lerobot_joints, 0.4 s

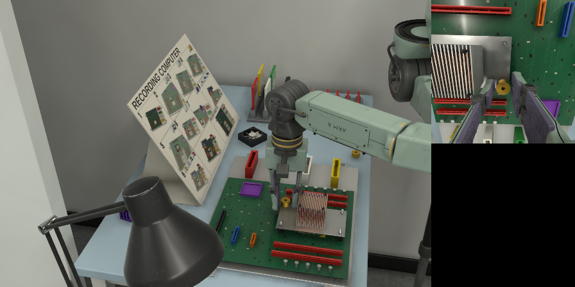R joints -107 94 86 136 85 90 -121, 486 210 61, 0 1 -100, 100 3 0, 27. Torso joints 621. Base. Camera 359 1136 809, 24 -81 -54, -97 -26 -5
{"j1.pos": -107.0, "j2.pos": 93.6, "j3.pos": 86.4, "j4.pos": 136.2, "j5.pos": 85.3, "j6.pos": 90.1, "j7.pos": -121.0, "grip.pos": 23, "t1.pos": 620.7, "forward.pos": 0.0, "left.pos": 0.0, "turn_left.pos": 0.0}

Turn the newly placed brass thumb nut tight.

{"j1.pos": -107.1, "j2.pos": 93.5, "j3.pos": 84.9, "j4.pos": 136.1, "j5.pos": 84.3, "j6.pos": 91.1, "j7.pos": -106.5, "grip.pos": 11, "t1.pos": 612.8, "forward.pos": -0.1, "left.pos": 0.0, "turn_left.pos": 0.0}
